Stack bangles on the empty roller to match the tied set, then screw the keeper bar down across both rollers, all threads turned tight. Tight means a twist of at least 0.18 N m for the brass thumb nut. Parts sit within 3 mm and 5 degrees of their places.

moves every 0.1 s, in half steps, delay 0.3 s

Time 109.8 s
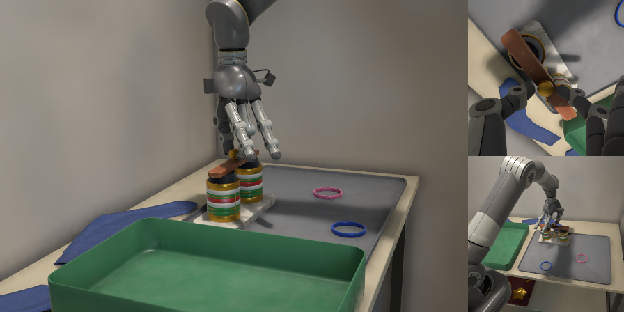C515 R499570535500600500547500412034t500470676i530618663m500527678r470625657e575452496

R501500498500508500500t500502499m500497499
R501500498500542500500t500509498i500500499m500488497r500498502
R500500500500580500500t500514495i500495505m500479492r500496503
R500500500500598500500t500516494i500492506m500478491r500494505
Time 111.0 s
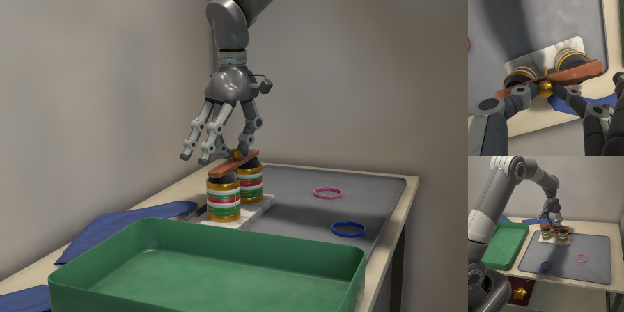C515 R499571535500600500415500448022t500476675i530607670m500521677r470605672e568450487

R501500498500600500500
R501500498500600500500i500495502m500478491r500498501e475502469
R501500498500600500500r500496502
R501500498500600500500
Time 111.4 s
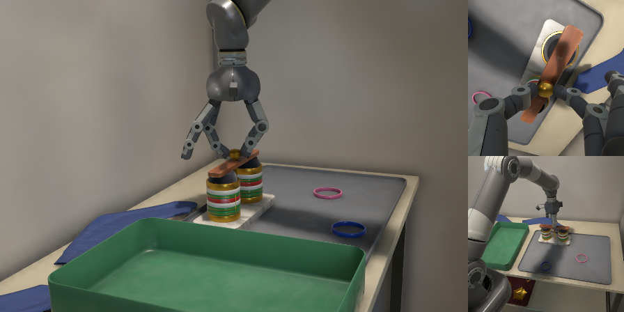C515 R499571535500600500403500523022t500476675i530597675m500521677r470602673e564450481

R501500498500602500500
R501500498500600500500i500499501r500497501
R501500498500600500500
R501500498500600500500
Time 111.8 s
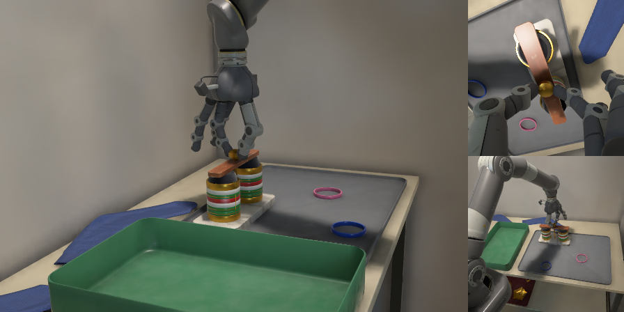C515 R499571535500600500448500585022t500476675i530595676m500521677r470599675e558451475

R500498500500600500500r500497501
R500500500500600500500
R501500498500600500500
R501498498501600498500
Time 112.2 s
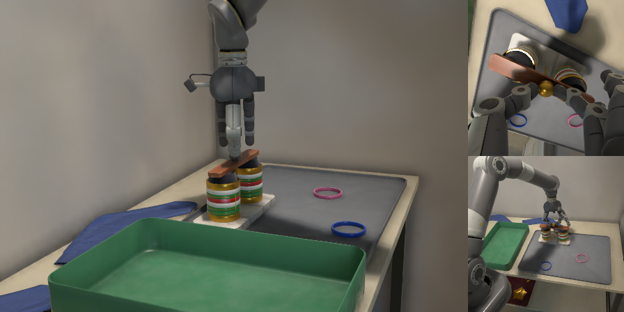C515 R499571535500600500523500597021t500476675i530595677m500521677r470596676e554453469

R500500500501600498500
R500500500500600500500
R501498498502600501500
R501500498501600498500
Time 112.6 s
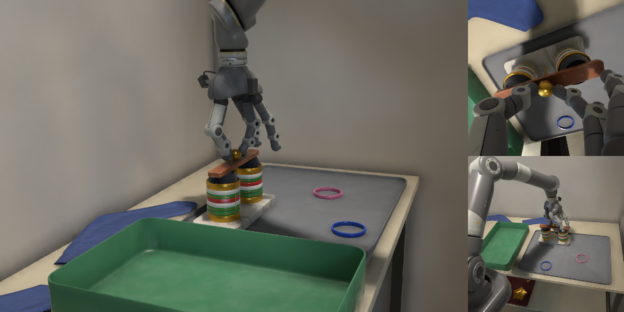C515 R499571535500600500585500553021t500476675i530594677m500521677r470594676e548456463

R500500500501600498500
R500500500500600500500
R501500498500600500500
R500500500500600500500
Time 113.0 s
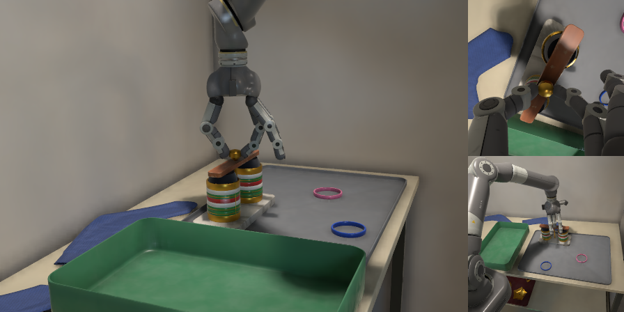C515 R499571535500600500597500478021t500476675i530594677m500521677r470594676e543461457

R500500500501594498500
R500500500501558498500
R500500500500518500500
hold
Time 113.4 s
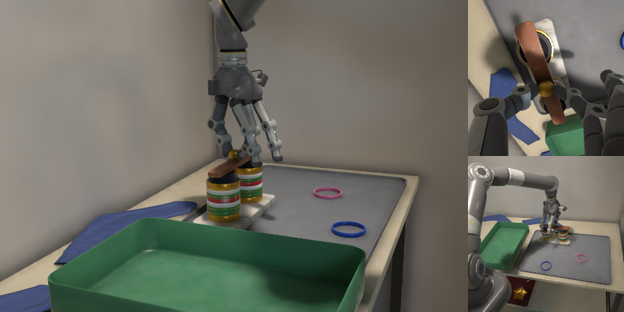C515 R499571535500600500555500416021t500476675i530594677m500521677r470594676e538467451

Rt500510497m500485495
Rt500507498m500488496
Rt500503499m500496499
Rt500499500m500501500
Rt500498500m500502500
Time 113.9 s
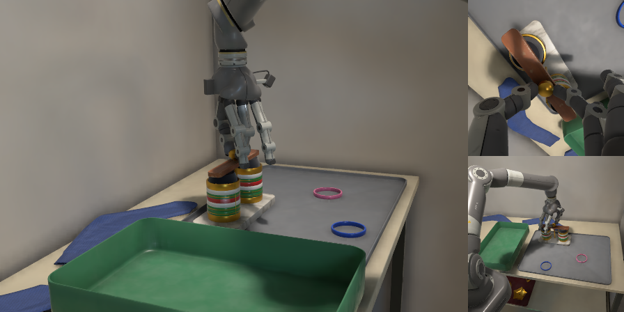C515 R499571535500600500548500412023t500475676i530594677m500522678r470594676e538468450

R501500498500494500500t500497500m500503500
R501498498500458500500t500497500
R502498501500418500500
R502498501500400500500
R502498501500398500500i500514493m500502500r500514493
R500498500500400500500t500499500i500519489r500517491
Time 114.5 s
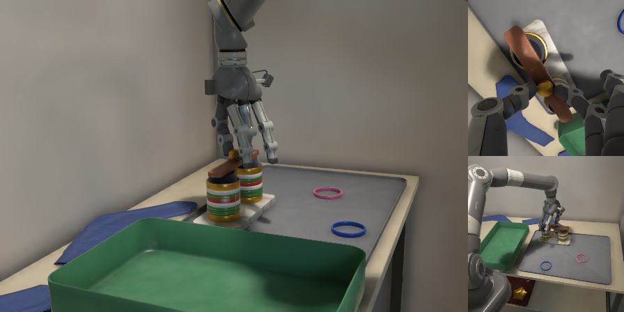C515 R499571534500600500567500426029t500472676i530594677m500525678r470594676e540464453

R499498502500400500500i500523486m500502500r500517490
R499500502500400500500i500518487r500516489
R500500500498400499500i500512491r500514489
R500498500500400500500i500506495m500501500r500511491
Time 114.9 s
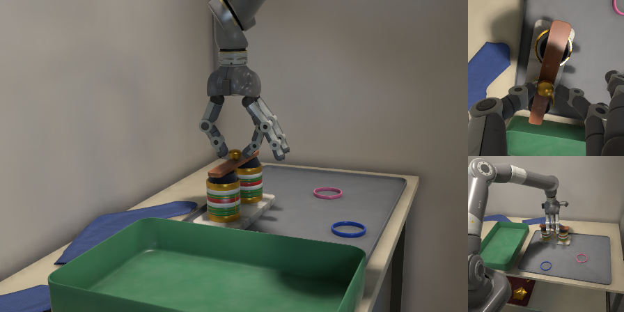C515 R499571535500600500600500495032t500471676i530608670m500526678r470607670e545458459

R500500500499402502500i500504496
R502500501500400500500
R502500501500400500500r500502499
R500498500498402499500
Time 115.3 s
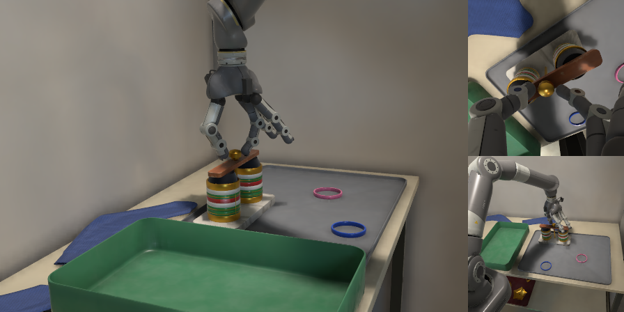C515 R499571535500600500574500567033t500471676i530623659m500527678r470622659e551454465

R500498500500400500500
R500500500500400500500e517492521
R501500498500400500500
R498500499498400499500
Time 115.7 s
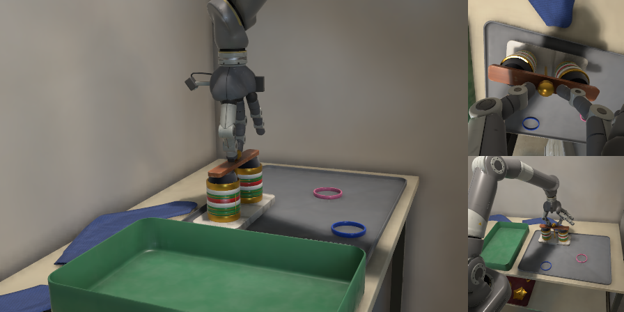C515 R499570535500600500506500600034t500471676i530624657m500528678r470626656e556451472

R500500500498400499500
R500500500499402502500
R501500498499400502500
R500500500500400500500
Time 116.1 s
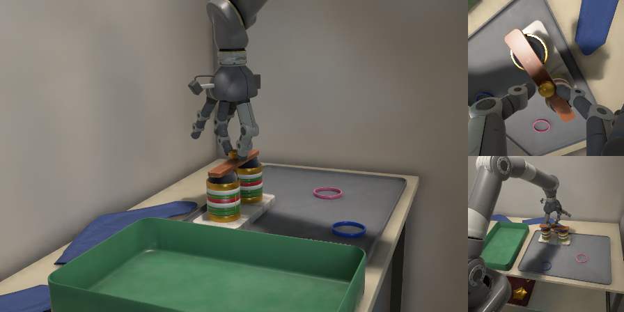C515 R499571535501600500433500574034t500471676i530624657m500528678r470625657e560450477

R500500500500402500500
R500500500500400500500
R500500500500400500500
R500500500500400500500
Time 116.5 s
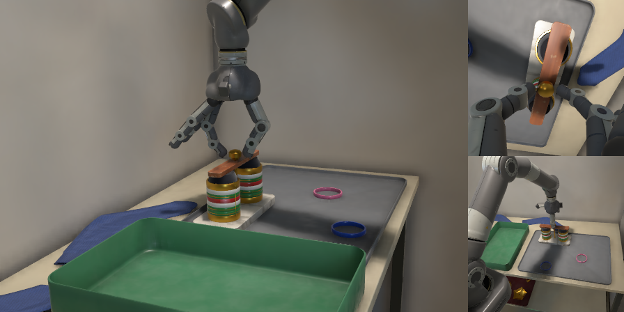C515 R499571535500600500400500506034t500471676i530624657m500528678r470625657e565450483

R500500500500400500500
R502500501500400500500
R502500501500400500500
R501500498500402500500
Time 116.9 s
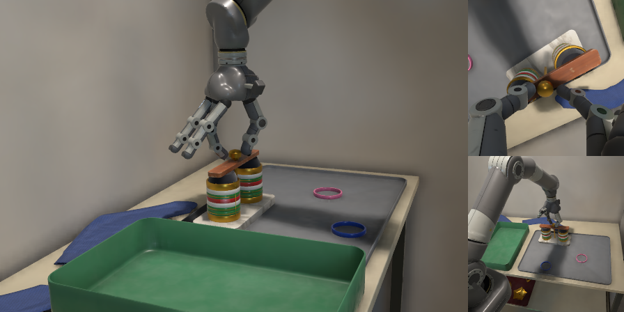C515 R499571535500600500425500434034t500471676i530624657m500528678r470625657e569450488

R501500498500402500500
R500500500500400500500
R500500500500406500500
R500500500500444500500
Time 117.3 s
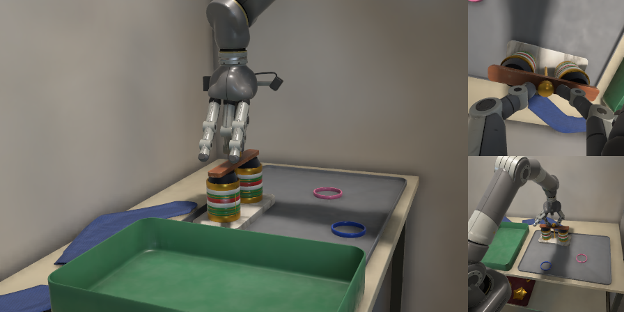C515 R499571535500600500494500400034t500471676i530624657m500528678r470625657e574451493

R500500500
R498500499500498500500
R500500500
hold
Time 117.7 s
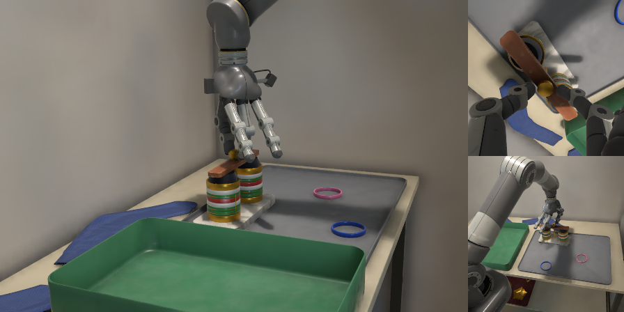C515 R499571535500600500547500412034t500471676i530624657m500528678r470625657e576452496

Rt500504500m500496500
R500500500500502500500t500507500m500493500
Rt500504499i500499501m500494499r500499501
Rt500502500i500501500m500498500r500499500
R501500498500508500500t500502500m500498500
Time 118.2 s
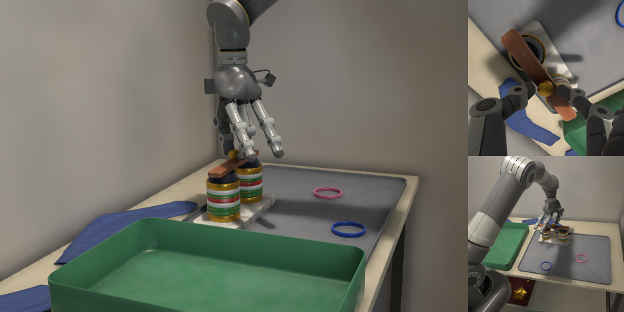C515 R499571535500600500547500412031t500472676i530624657m500526678r470625657e576452496

R500500500500544500500t500508498i500496504m500489497r500498501
R500500500500580500500t500513496i500493506m500481493r500497503
R498500499500596500500t500516494i500491508m500478491r500495504
R500500500500600500500i500491507r500494505
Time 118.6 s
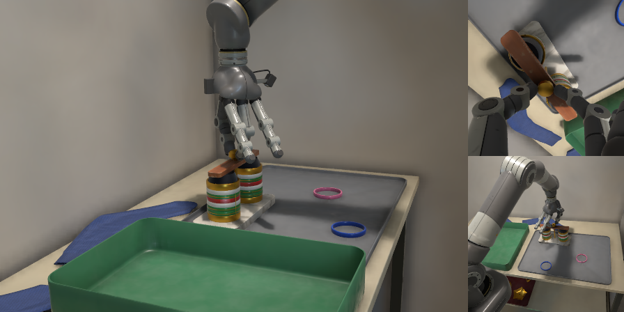C515 R499571535500600500540500408025t500474676i530625657m500523678r470620661e575452495

R500500500500602500500t500516494i500493505m500478491r500493505
R500500500500600500500i500494504r500493505
R500500500500600500500i500494504r500494504
R500500500500600500500t500515495i500493504r500495503
